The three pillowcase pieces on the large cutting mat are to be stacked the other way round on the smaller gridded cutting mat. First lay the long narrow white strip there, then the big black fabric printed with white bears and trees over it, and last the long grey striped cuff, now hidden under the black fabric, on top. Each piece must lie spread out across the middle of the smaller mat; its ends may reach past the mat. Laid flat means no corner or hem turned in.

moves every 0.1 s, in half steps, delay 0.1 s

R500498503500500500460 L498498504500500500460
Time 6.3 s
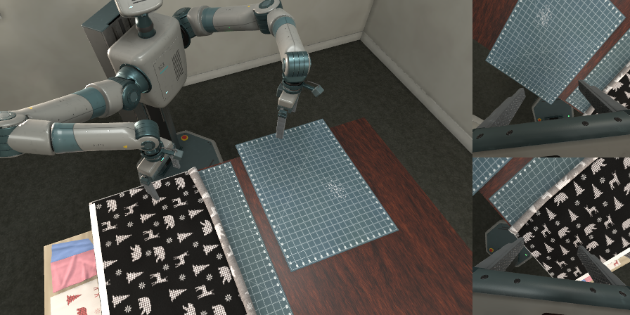C556 R434732388500600500458500409128e353644376 L542714438500600500458500409128e529659522

R513502467493496491460 L481508489497502500460
R532508414480488475460 L454522470493504501460
R545512366469480463460 L429536451488504501460
R544512342462474461460e443576491 L416540441487504503460
R534508335456470463500e444552506 L415540439487506503460
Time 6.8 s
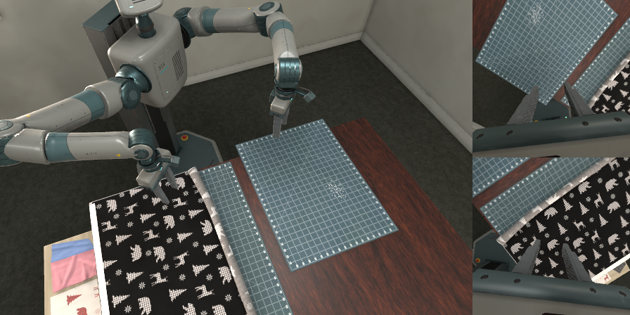C556 R441734369518598487467494406042e345655374 L533719431500600495456495410048e528661519

R521500334451468467500 L416542441485506504460
R502494339446464473500 L416542444484506502480
R484490343443460479500 L417542445484506502500e487524467
R466490355442458484500 L414542448486506501500e484522467
R448492368441454490500 L415544452486506501500e487526470
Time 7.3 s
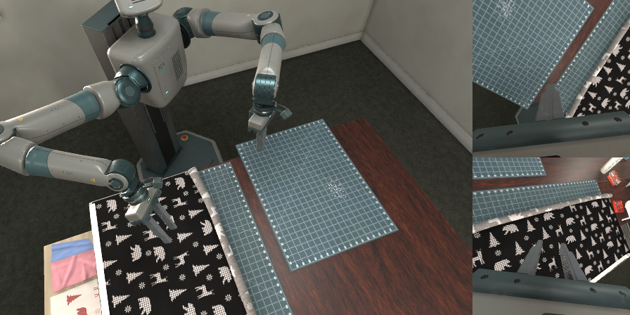C556 R442734334544582463489464407042e333658380 L515729418498599485452485413000e526666513

R434494389442452497500 L414546461484506502500e493528478
R423498408443450501500 L413548469485506504500
R420502433450452504500 L421546480487504503500
R423508456459458506500 L430540488488504501500
R428510472466464509500 L439534494488504501500
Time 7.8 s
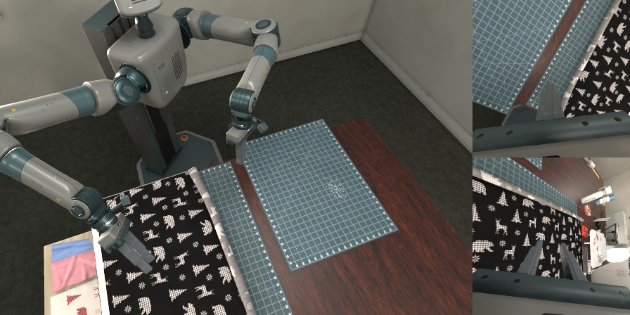C556 R425736314560565454522431431042e325650390 L496740410496597474449476417000e525672509

R427514484467464510500 L441536495488504501500
R411522496465456514500 L431544496488504501500
R394536517465448517500 L419550497487504503500e493520485
R380548538468442517500 L411554496486504501500e490522480
R373556555472442519500 L408554496486504501500
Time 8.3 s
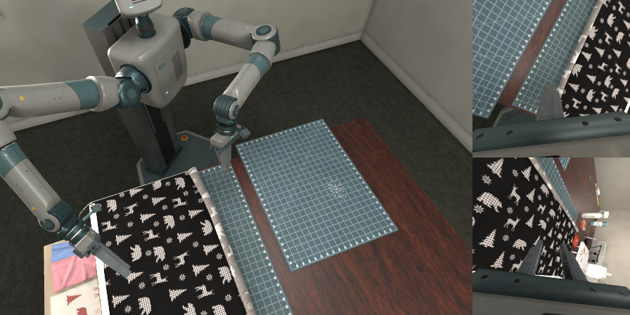C556 R407742315568561459547421460042e335636392 L482749409495594466447469421000e524676507

R373560571478442520500 L409554497486504501500
R377562586483444518500 L412554497487504503500
R380562596489446516500 L418556498487504503500
R381560605494450515500e488522491 L420558499488504501500
R383556611497452512500e490522490 L425560498
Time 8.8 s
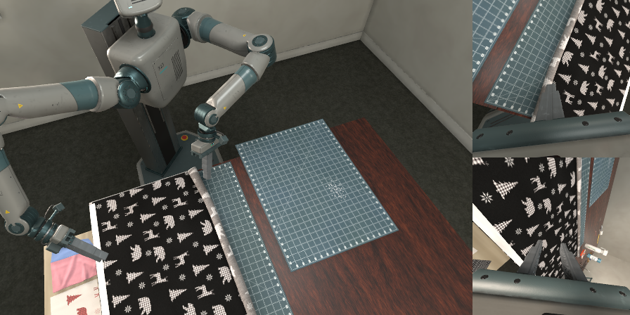C556 R377757335573566483567426497042e330640393 L462763407493590457445461426000e521684501

R386552617501454512500 L430560498494502499500
R389548621505454509500 L435562498
R392544625508456507500 L439562499e469542466
R397540628509458505500 L446560499498500501500e466542466
R403538626511462501500 L453558501
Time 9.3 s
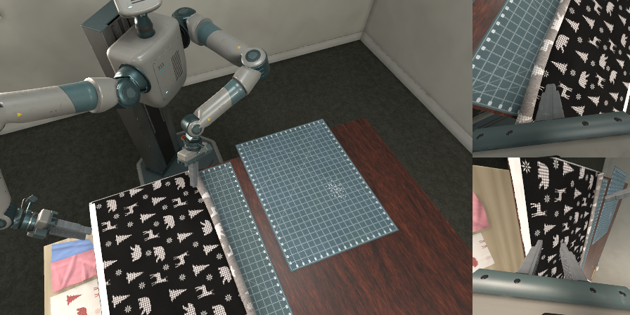C556 R355766358571570507569429515042e327645393 L449776406492589456444459428000e514693493

R416544616512468499500 L460552501
R436554603511474494500 L466548501
R460566582510482490500e483576468 L474542500e485556487
R481572563509488488500e486586465 L481538502e489564496
R496572544509494488500 L491530502e497552502
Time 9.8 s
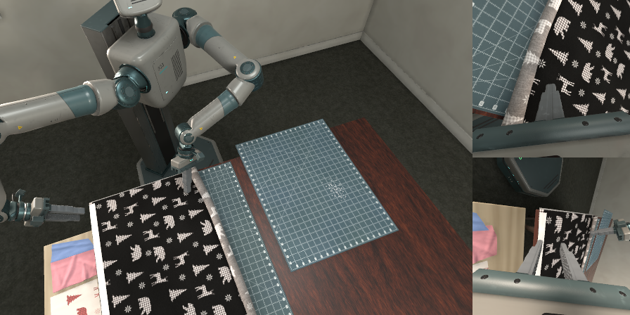C556 R342778379572565524562424522042e322658389 L442786406492589456445459428000e510703490

R502560529505496491500 L497524502
R502536516
hold
hold
hold
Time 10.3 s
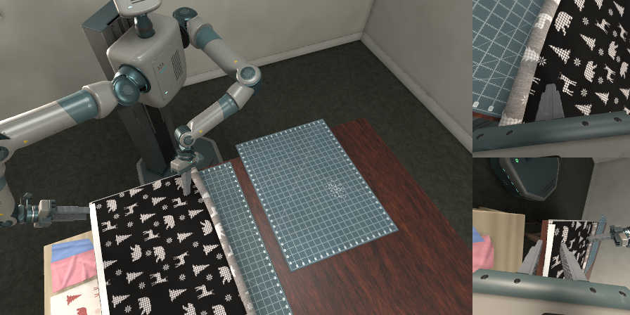C556 R342786382574562527558421521042e321667386 L442789406492589455445458428000e510707490

hold
hold
hold
R500496503
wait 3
R500510503
R501520504
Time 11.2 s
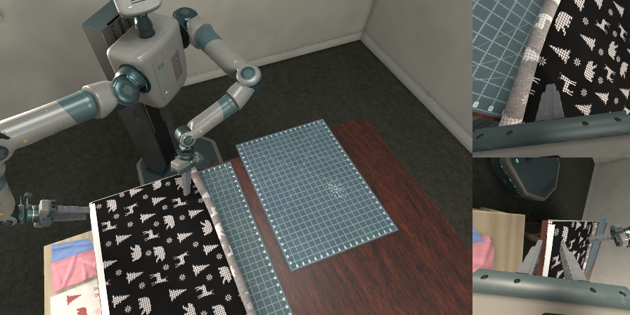C556 R342786383574562527558421521042e321667386 L442789406492589455445458428000e510707490

R502530506
R505532506
R505532506
R505528506
R502520506
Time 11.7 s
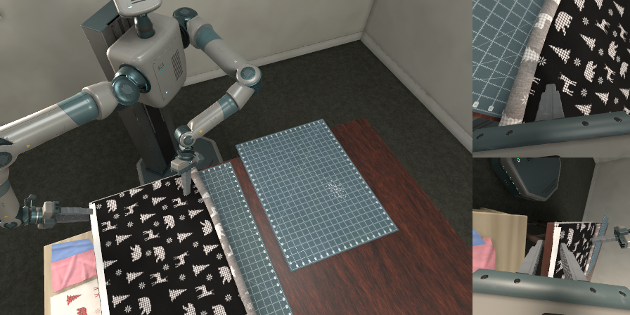C556 R343793383574561527558421521042e321673383 L442789406492589455445458428000e510707490

R500508503
R493502501
R486502498
R481502495
R481500495
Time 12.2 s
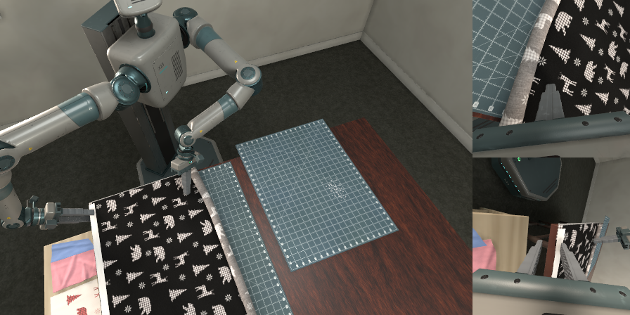C556 R341794383574561527558421521042e321676383 L442789406492589455445458428000e510707490

R481498495e523520474
R482498496e542524460
Re543522461
R494498499499500498500
R505490504501500492500e532532470
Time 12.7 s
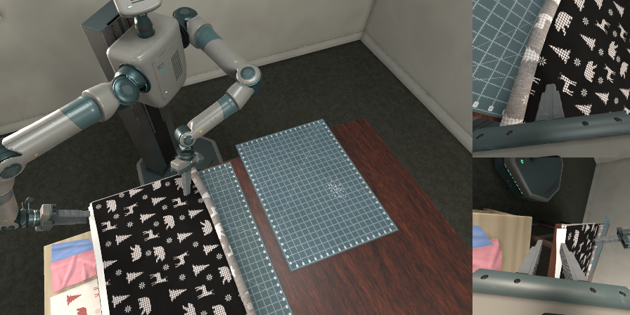C556 R338795382574562527558421521042e327679378 L442789406492589455445458428000e510707490

R511484507506500485500e548544460
R517482509508500481500e551556458
R518482507507500479500e534556471
R512486506505502484500e521540484
Re509524493
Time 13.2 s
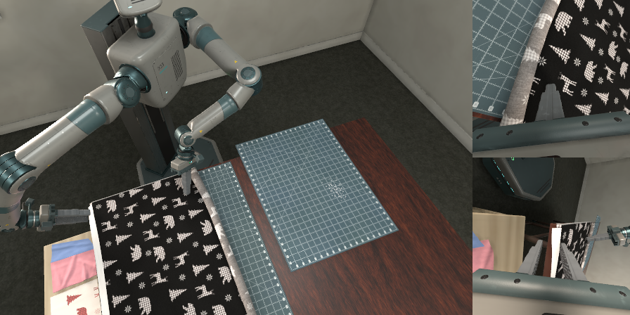C556 R341792383580552529549415518042e335687371 L442789406492589455445458428000e510707490

hold
hold
hold
hold
R501498502500500500460
R501498502500500500460
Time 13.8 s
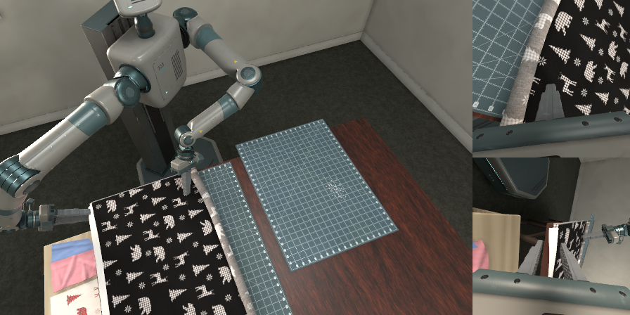C556 R341791383582550529547413517029e335688371 L442789406492589455445458428000e510707490

R500498503500500500471
R498498501
hold
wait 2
R508464478497516492500e506490498 L500490503
R516428455492534483500e509484495 L500470503
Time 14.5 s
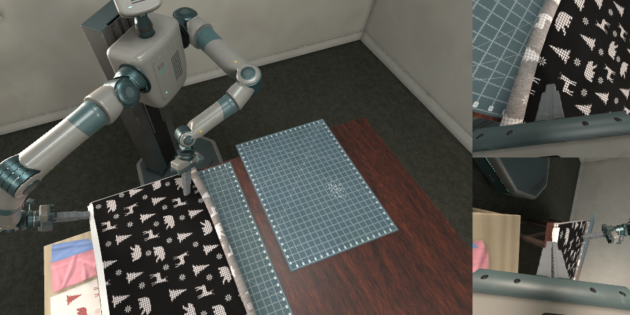C556 R341791383582550529547413516002e335688371 L442789406492589455445458428000e510707490

R519402437488548479500e510470497 L501450502
R520394431489552476500e506466501 L504440505
R526396426492548476500e499452508 L510440510502500499500
R535400425494544476500e491438517 L517442515504498499500
R547406420497536477500e484424528 L530442519506496498500
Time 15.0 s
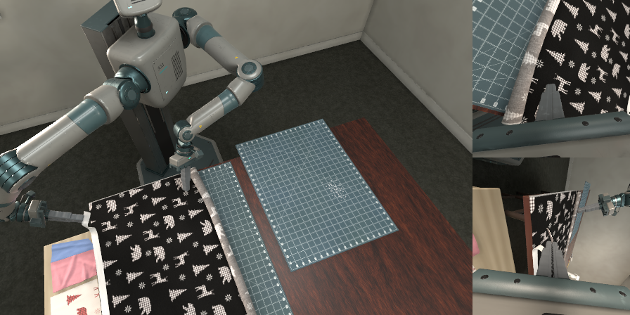C556 R346771369593538497538408508002e335677372 L443778407492589456445459427000e512699491

R557410420500528480500 L542446528507494499500
R569416416504518482500 L558446536509490498500
R582420413507512482500 L573448545513488497500
R597426410511504481500 L585448551515488496500
R608432408512498483500 L591450558518488497500
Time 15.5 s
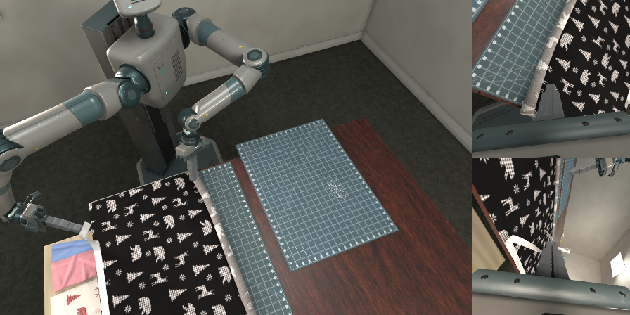C556 R361753350595524481525403500002e334660378 L454767413496592462449465421000e519689498

R617436409511496484500 L592452563516486498500e543454555
R623440414508496484500 L587456564516486498500e536452553
R630444419503498485500 L579460563514488499500
R635448426502498486500e520496490 L572464563514488499500
R641452431497500487500 L562468563512490499500
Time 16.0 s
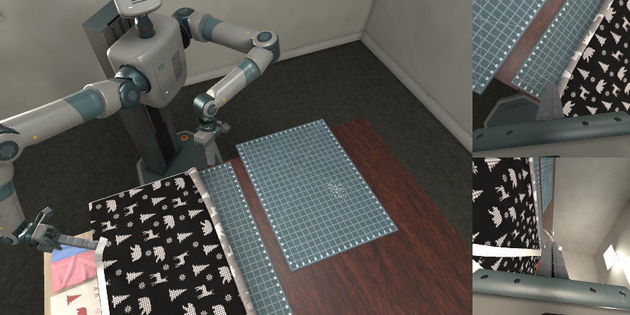C556 R387740331598514486513401494002e338656378 L473757426501596472457475413000e528680511

R639458440494502489500 L552474561510490500500
R599472461494504492500 L533482543507494499500
R551484481 L516490523
hold
hold
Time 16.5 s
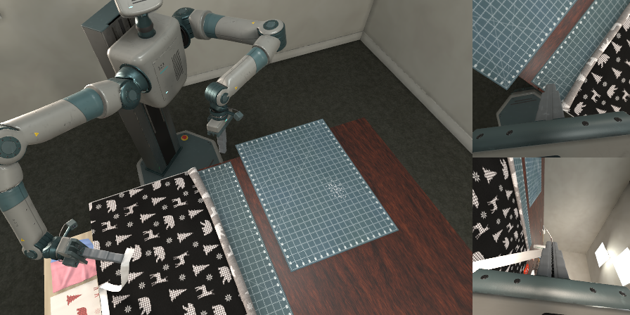C556 R409733321599507484507400497002e339656377 L482753436502597478461480410000e532676518

hold
hold
hold
R499498506 L498498504
L499496506
